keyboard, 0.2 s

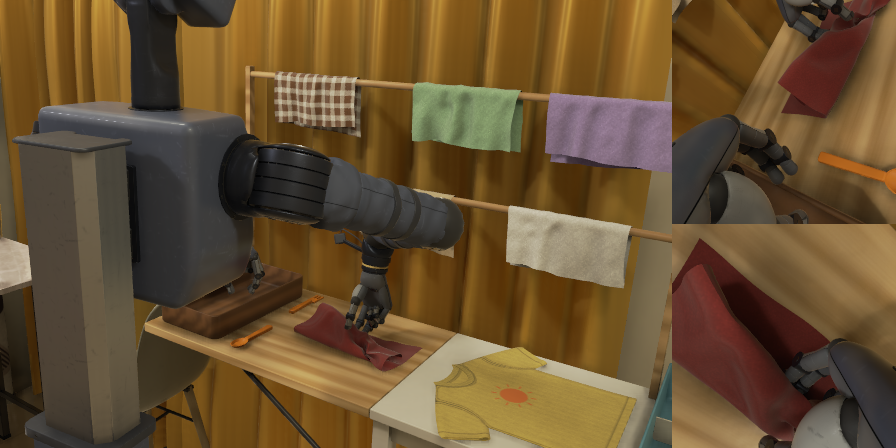R 60 631 1340, -41 69 -60, 38 73 57, 34, tips 15 23 124, 24 71 125, 7 72 125, -10 40 66, -22 39 60. L -200 578 1431, 0 100 0, -96 0 -28, 30, tips 15 -24 124, 24 -69 125, 7 -69 125, -10 -41 66, -22 -39 60. Base. Camera 680, 1 28 96, 100 -4 0

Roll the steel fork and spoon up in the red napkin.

R> a1 r5 s2 i4 l2 z14 middle -1 3 0
